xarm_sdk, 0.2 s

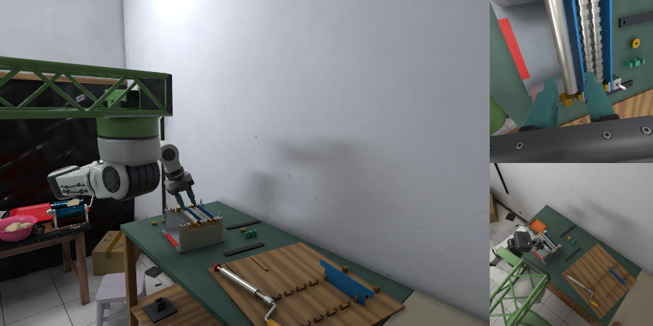R 647 199 163, 34 -9 -93, 91 -21 36, 35. Base. Camera -2 -701 569, 72 67 -21, 69 -73 4
arm.set_servo_cartesian([646.6, 198.8, 163.5, 159.2, 0.6, 77.0])
arm.set_gripper_position(320)
base.move(0.0, 0.0, 0.0)

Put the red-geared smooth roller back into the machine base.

arm.set_servo_cartesian([641.5, 151.5, 158.9, 173.5, 0.7, 79.2])
base.move(0.0, -0.1, 0.0)
